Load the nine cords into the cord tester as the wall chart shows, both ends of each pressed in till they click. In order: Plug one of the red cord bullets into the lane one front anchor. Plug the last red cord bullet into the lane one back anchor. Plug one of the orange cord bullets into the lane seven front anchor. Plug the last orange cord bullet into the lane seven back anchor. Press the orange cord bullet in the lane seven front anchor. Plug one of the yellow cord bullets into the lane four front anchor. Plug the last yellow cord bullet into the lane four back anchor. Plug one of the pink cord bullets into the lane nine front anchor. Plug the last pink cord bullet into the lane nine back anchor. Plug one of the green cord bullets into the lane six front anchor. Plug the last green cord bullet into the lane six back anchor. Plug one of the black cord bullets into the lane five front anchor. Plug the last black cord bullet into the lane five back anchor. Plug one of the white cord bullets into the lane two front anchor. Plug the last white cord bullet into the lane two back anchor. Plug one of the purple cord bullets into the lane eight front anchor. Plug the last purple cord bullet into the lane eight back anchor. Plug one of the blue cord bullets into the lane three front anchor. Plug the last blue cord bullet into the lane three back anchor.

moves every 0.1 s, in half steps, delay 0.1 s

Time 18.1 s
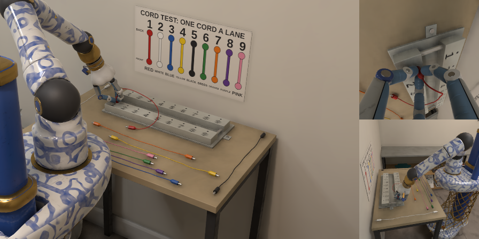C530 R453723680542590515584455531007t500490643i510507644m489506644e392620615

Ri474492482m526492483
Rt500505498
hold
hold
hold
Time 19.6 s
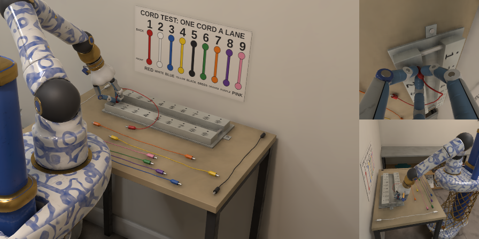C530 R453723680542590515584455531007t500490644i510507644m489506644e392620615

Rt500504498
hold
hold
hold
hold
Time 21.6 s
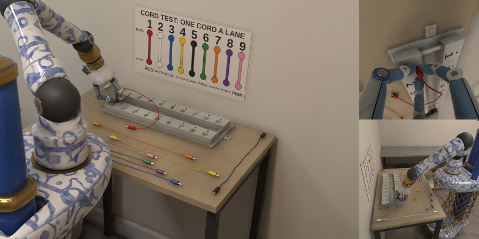C530 R453723681542590515584456531018t500484644i515509645m485509645e392620615

R500498500t500493502
R500484500t500492503i502501501
R502466498500502500500t500497503i499499501m501499501
R506444490498508506500t500503501i497498501m503498501
R509432478496514514500t500506500m504498500
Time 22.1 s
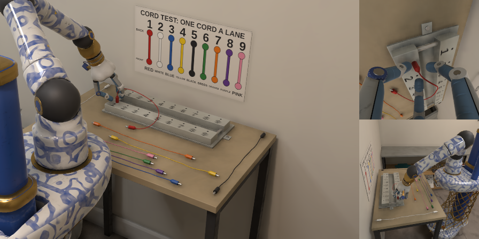C530 R453718680542590514585456530029t500477647i519511647m480511647e392618613

R522442451495528526500t500503499i498499499m502499499e541446483
R533462425491540536500t500502499i498498499m502499499
R539480415494546544500t500501500i499499500m501499500
R541494411496550546500
R539502413500550546500
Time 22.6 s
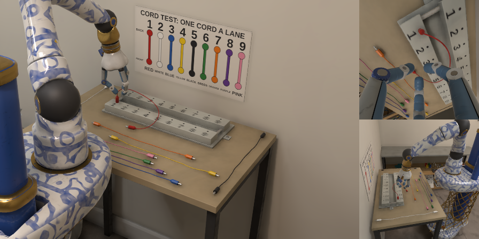C530 R460707663515599501599485502021t500482646i516509646m484509646e405603609

R535510417506546546500
R530528431507542540500
R522548449507536532500
R513558472507526524500
R508556486507516516500
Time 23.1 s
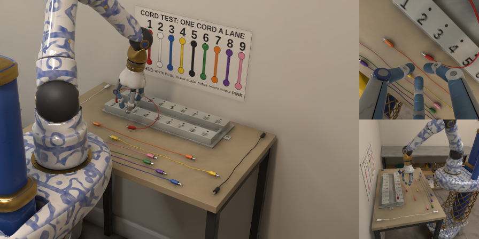C530 R466715646481598507591520465020t500482647i516509647m484509646e427597608

R504544494502508508500e523526525
R500530498e507520520
R500516500
hold
hold
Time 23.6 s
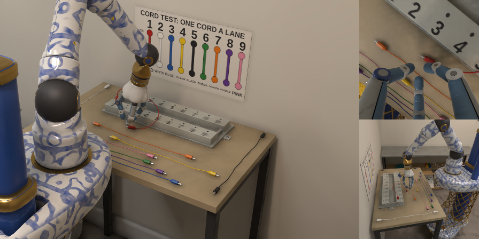C530 R467724645476597510588526460020t500482647i516509647m484509646e433602613

hold
hold
R500502510500514500500
R499504520500526500500
R499506524500530500500
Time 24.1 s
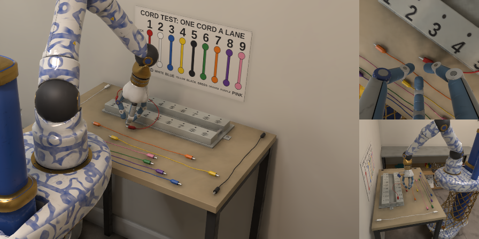C530 R467724646477597511585525454020t500482647i516509647m484509646e433602613

R501508524502528500500
R500518514502516500500
R500528504500506500500
R500530500
R500522498
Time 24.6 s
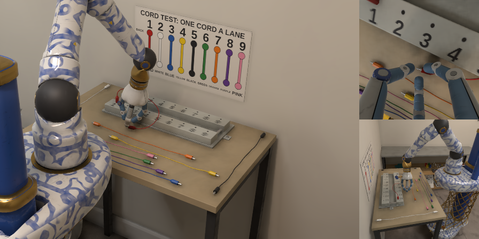C530 R467729650479597515577526441020t500482647i516509647m484509646e433605616

R498510490
R493504482
R493500480
R493498480
R493500478
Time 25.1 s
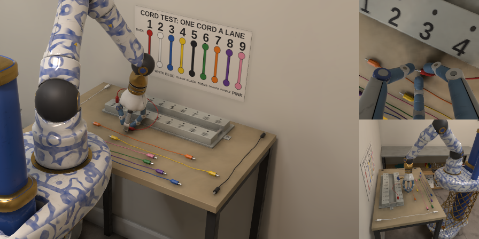C530 R466731647479597515577526442020t500482647i516509647m484509646e434606616

R495498480
R500484490500498500500e492490490
R506472496500492500500e490488488
R512470498500472500500
R520476495500456500500
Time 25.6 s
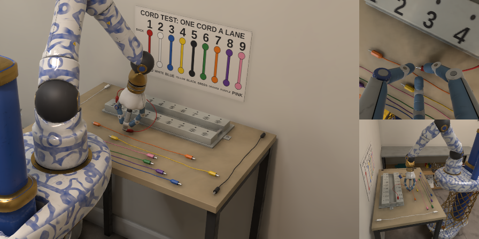C530 R465727643479597514580526446020t500482647i516509647m484509646e433603613

R522482493498456500500
R518488491498466500500
R510494496500480500500
hold
hold
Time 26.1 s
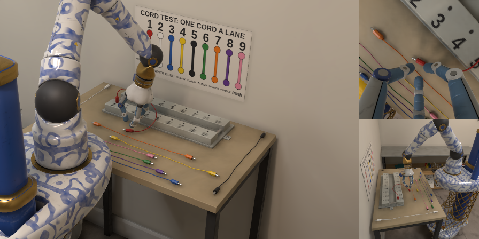C530 R470724642475597507593526472020t500482647i516509647m484509646e436602613

hold
hold
hold
hold
hold
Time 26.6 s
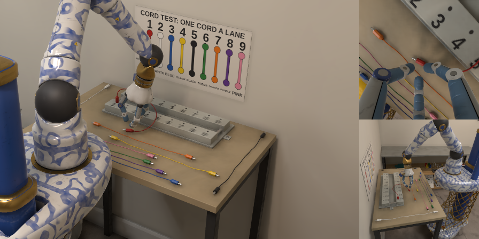C530 R469724642475597507592526472020t500482647i516509647m484509646e436602613

hold
hold
hold
R502516504500490500500
R502532506498480500500
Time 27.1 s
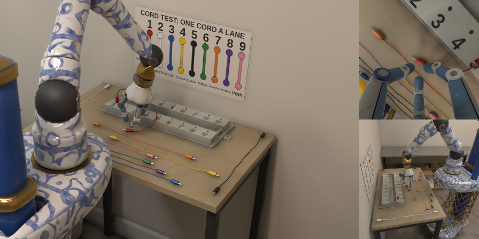C530 R469724642475597507593526473020t500482647i516509647m484509646e436602613

R502534506498484500500
R500526502
R500518498
R500512500
R498506502
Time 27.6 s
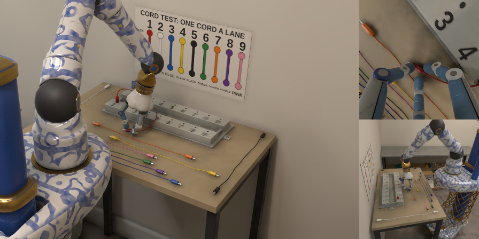C530 R470731642475597504595526481020t500482647i516509647m484509646e439608617

R494504502502500502500t500499500
R492506502505500516500
R494508500505500530500t500502501i497498500m502499500
R498508500507500536500t500499500i495497500m504498500
R496510500507500534500t500499500e558534508
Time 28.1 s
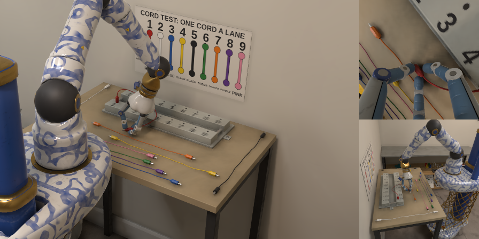C530 R468732643461592507590539482016t500483647i514507646m485508646e444610618

R494508500505500522500t500501500i500501500m500501500e534526507
R492506500t500506498i497500498m502500499
Rt500507498m502501499
R494502500
R496496500i497499499
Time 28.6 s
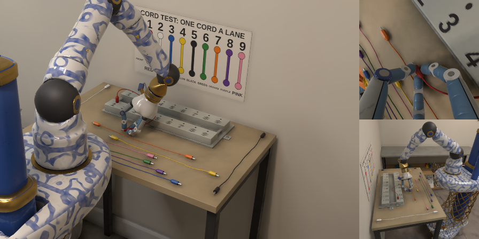C530 R467732643450586509584551483012t500485646i512506645m488506645e452614618

R498486500t500503499m502499499
R500474500m503498499
R500468500i496498498
R498462500
R500460500m504499498
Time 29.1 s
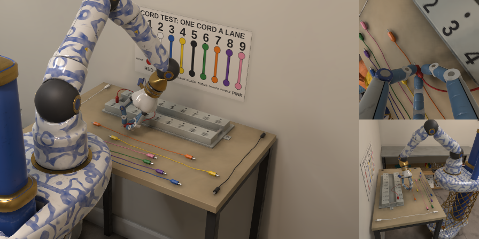C530 R467727643450586509584551483011t500487646i512506645m487506646e451611616

R500472500
hold
hold
R500500500500500502500
hold
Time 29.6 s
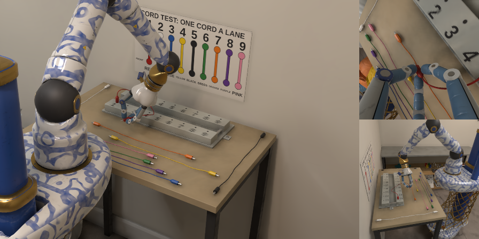C530 R467722643450586509584551483011t500487646i512506645m488506645e449607614

hold
R500484500500500498500t500503498i494497497m506498497
R498464500498498496500t500509495i486493492m514494492
R490444506498494488500t500516491i477488485m522489486
R477436519495492480500t500516491i476488483m523488485
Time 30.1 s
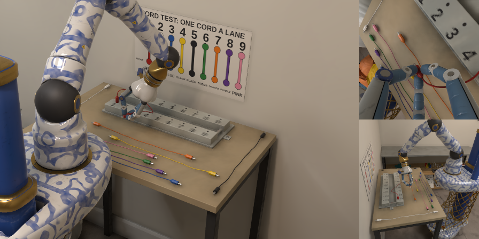C530 R466717643451587508585549483008t500488644i511505645m489506644e448605612

R449448538493488470500m522489485e407460477
R430468558493484460500
R433484578492480452500
R453494594494480450500
R480498603496480448500m523490485
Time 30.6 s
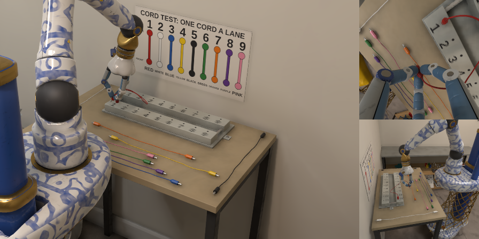C530 R454707658483599498598517495007t500489644i511505645m489505644e425597608

R504500606498480448500
R522502605500480450500
R532502601502480452500
R535502595505482458500e467580541
R535504587505486468500
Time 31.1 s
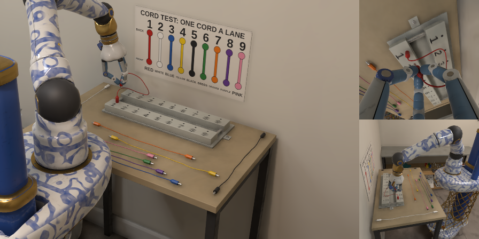C530 R458707686528596498595472513007t500489644i511505645m489505644e407614618

R533514575503492478500t500514492i476489483m523491485
R530524561502496488500
R523536539
R515542519
R508538506
